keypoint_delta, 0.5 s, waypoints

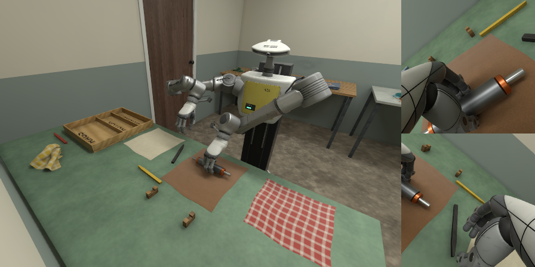R -59 477 877, 0 100 0, -60 0 -80, 36, tips 15 27 133, 24 81 135, 7 77 135, -11 78 132. L 66 570 680, 0 100 0, 60 0 80, 28, tips 15 -31 134, 25 -74 135, 6 -75 135, -11 -76 131. Base. Camera 1410, 1 50 87, 100 -3 0

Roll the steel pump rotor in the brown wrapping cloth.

R500500501503499503498499495t499497500i501496500m499501500r500500500 L501497500491501489508501512t498470489i498516495m499509497r500505499 B500500500
